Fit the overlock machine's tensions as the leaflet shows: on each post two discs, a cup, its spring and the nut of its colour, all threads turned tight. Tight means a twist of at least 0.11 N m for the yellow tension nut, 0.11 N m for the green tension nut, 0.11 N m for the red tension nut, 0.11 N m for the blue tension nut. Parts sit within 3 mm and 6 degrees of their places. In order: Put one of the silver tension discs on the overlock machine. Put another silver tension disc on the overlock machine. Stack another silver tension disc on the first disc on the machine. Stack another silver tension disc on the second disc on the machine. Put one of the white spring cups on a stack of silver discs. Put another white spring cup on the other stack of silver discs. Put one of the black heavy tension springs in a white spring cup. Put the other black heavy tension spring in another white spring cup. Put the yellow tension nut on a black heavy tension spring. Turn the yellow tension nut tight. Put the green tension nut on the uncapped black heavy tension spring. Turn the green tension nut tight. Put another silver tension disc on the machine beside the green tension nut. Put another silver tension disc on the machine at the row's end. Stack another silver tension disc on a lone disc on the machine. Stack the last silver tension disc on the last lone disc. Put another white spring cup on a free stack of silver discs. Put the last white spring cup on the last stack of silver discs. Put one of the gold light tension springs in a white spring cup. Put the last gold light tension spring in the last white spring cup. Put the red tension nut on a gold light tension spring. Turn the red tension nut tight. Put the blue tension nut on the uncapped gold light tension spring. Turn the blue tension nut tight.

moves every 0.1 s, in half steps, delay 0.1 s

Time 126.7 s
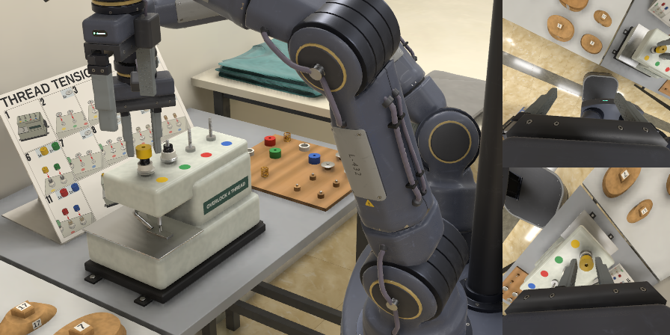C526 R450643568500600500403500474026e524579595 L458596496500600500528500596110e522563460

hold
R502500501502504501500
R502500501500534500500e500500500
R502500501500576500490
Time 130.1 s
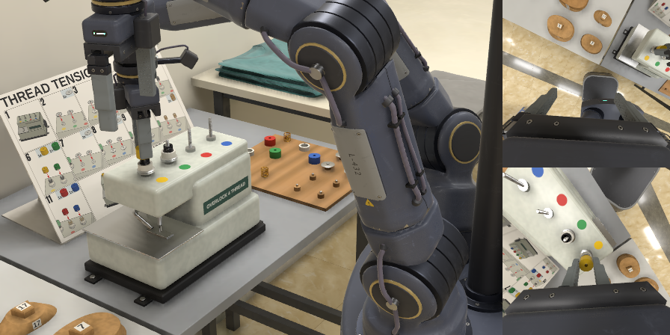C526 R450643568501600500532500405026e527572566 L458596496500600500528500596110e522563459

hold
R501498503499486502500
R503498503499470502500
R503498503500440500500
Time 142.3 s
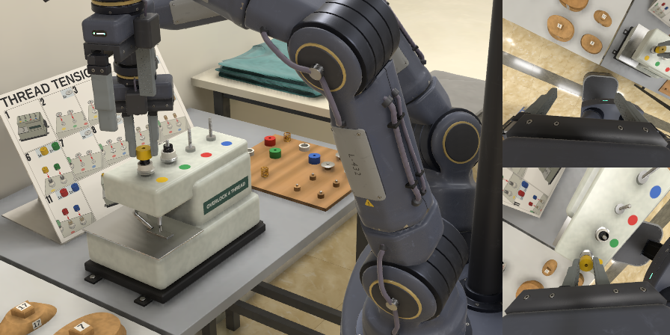C526 R450643568500600500599500485024e527572575 L458596496500600500528500596110e522563459

R503498499500606500500
R503498499500606500500
R503498499500608500500
R503498499500602500500
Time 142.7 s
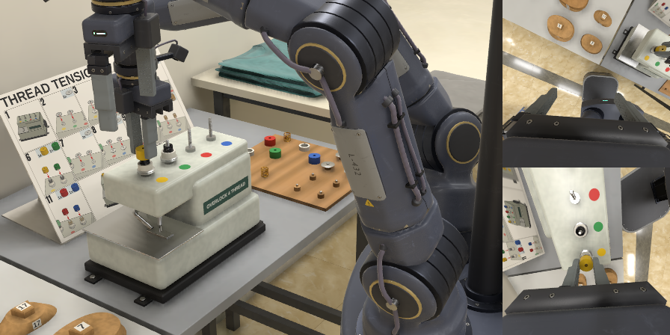C526 R450643568500600500553500415024e527572569 L458596496500600500528500596110e522563460

R503498499499570502500
R503498499499532502500
hold
hold
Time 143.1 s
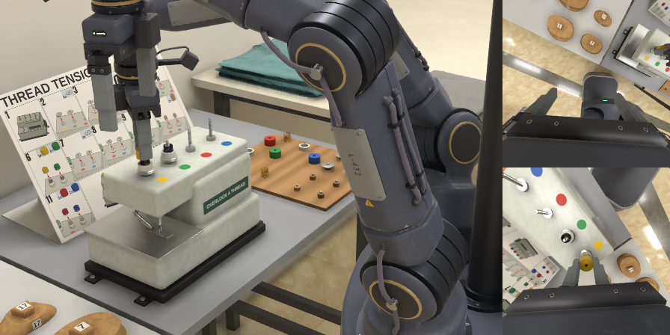C526 R450643568500600500532500405024e528572567 L458596496500600500528500596110e522563460

R503498499500498500510
R503498499500498500509
hold
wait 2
R503500503
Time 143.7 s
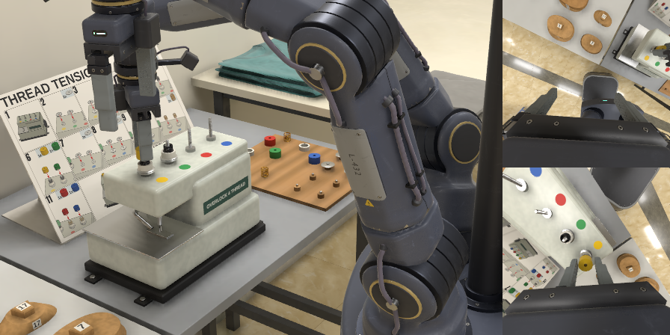C526 R450643567500600500532500405033e528572567 L458596496500600500528500596110e522563459

hold
R503500503500488500500
R502498501500470500500
R502498501500438500500
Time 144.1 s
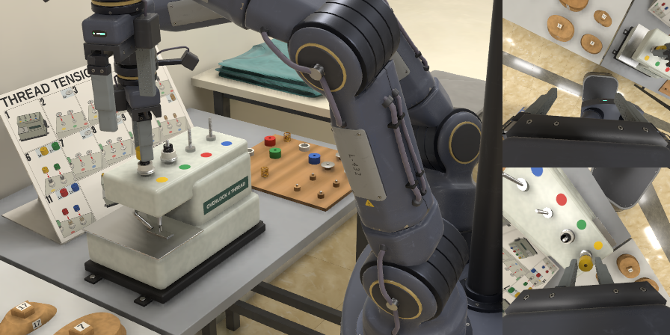C526 R450643568500600500538500407033e528572568 L458596496500600500528500596110e522563459

R502498501500408500500
R502498501500392500500
R502498501500388500500
R502498501500388500500
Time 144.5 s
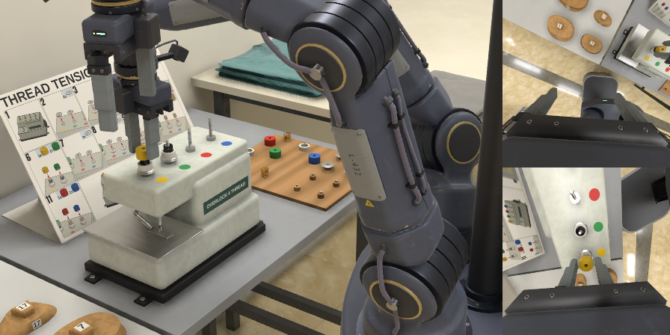C526 R450643568500600500587500451033e527572573 L458596496500600500528500596110e522563459

R502500501500388500500
R502498501500386500500
R504498501500388500500
R502498501500388500500
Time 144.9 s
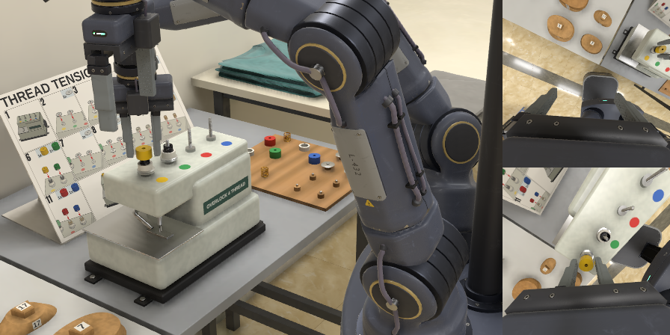C526 R450643568500600500592500539033e527573579 L458596496500600500528500596110e522563459

R502500501500388500500
R503500499500388500500
R502498501500386500500
R502498501500388500500
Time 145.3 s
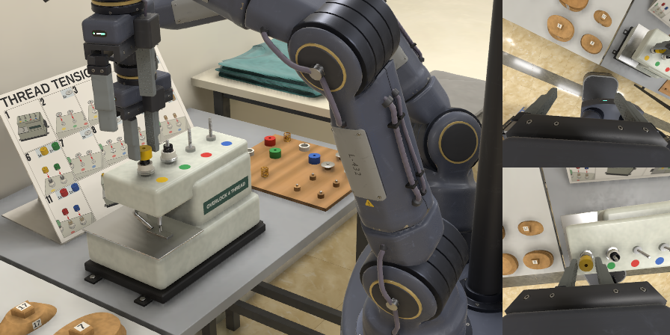C526 R450643568500600500545500589033e526574583 L458596496500600500528500596110e522563459

R502498501502386501500
R504500500502386501500
R504498500500388500500
R502498501500386500500
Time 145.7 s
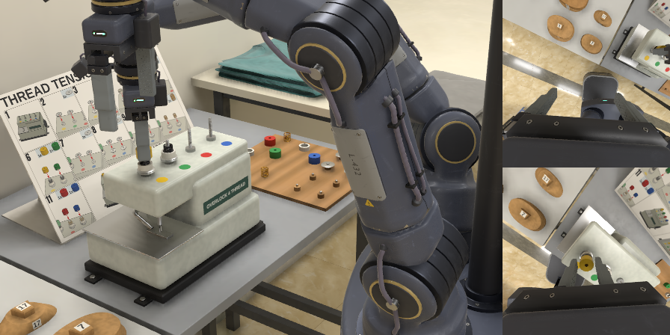C526 R450643568500600500465500594033e526575588 L458596496500600500528500596110e522563459

R500498500500388500500
R502500501500386500500
R502500501500388500500
R502500501500388500500
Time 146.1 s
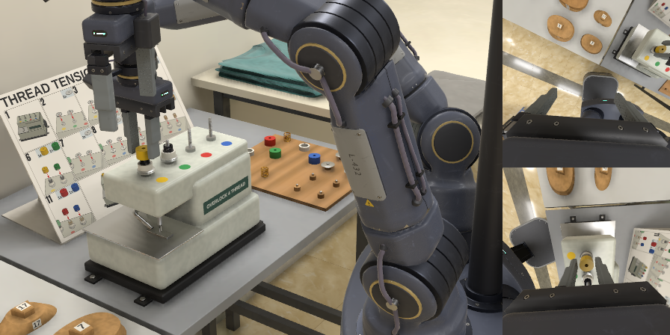C526 R450643568500600500404500529033e524577592 L458596496500600500528500596110e522563459

R502498501500392500500
R502498501500424500500
hold
R503498499499494502500
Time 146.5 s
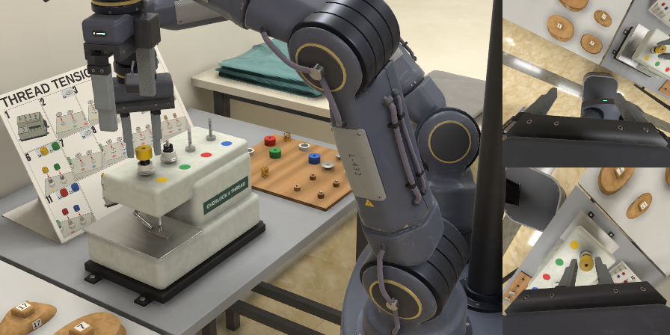C526 R450643568501600500403501476033e523579595 L458596496500600500528500596110e522563460

R503498499499500502485
hold
hold
hold
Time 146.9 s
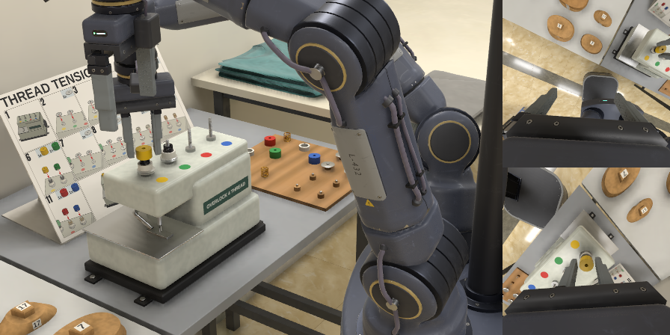C526 R450643568500600500403500476026e524579595 L458596496500600500528500596110e522563460

hold
hold
R502500501500502500500
R502500501500538500500
R502500501500582500490
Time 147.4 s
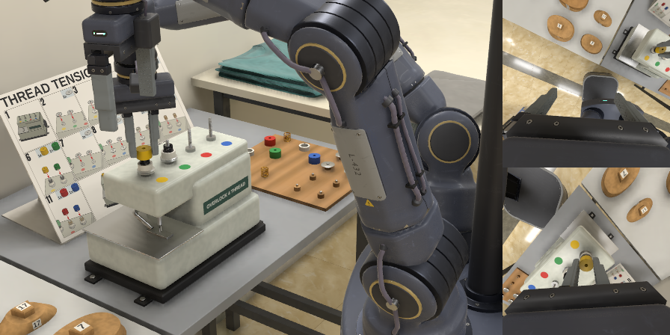C526 R450643568500600499401500485025e524579595 L458596496500600500528500596110e522563460

R502500501500608500500
R504500501500614500500
R504500501500614500500
R504500501501614498500
